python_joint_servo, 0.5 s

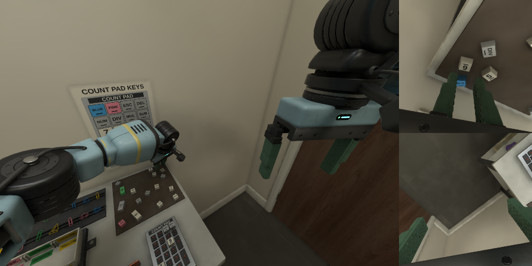R joints 142 45 -71 115 -59 113 -100, 385 -197 305, 0 0 -100, 0 100 0, 110. L joints 124 6 -105 48 -100 81 -87, 705 134 44, 24 28 -93, -74 67 1, 23. Torso joints 347. Base. Camera 225 -8 474, 87 -8 -49, -9 -100 0
right.servo_j([2.487, 0.778, -1.231, 2.015, -1.038, 1.967, -1.748])
right.gripper.move(0.110)
left.servo_j([2.157, 0.096, -1.840, 0.845, -1.747, 1.421, -1.519])
left.gripper.move(0.023)
torso.move(0.347)
base.move(0.000, 0.000, 0.000)

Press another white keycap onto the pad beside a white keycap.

left.servo_j([2.145, 0.092, -1.847, 0.849, -1.763, 1.396, -1.512])
